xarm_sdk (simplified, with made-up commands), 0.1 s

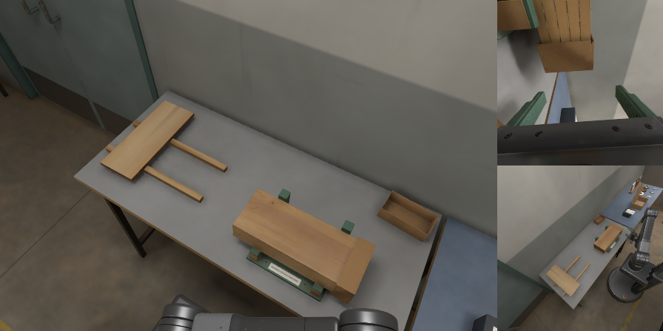R 331 -329 114, 95 -32 1, 0 3 100, 110. Base. Camera -15 -229 1148, 51 31 -80, 52 -86 0
arm.set_servo_cartesian([331.2, -329.3, 114.3, 89.4, 1.3, 71.4])
arm.set_gripper_position(849)
base.move(0.0, 0.0, 0.0)

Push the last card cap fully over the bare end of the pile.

arm.set_servo_cartesian([343.6, -328.4, 164.5, 87.9, 5.7, 68.3])
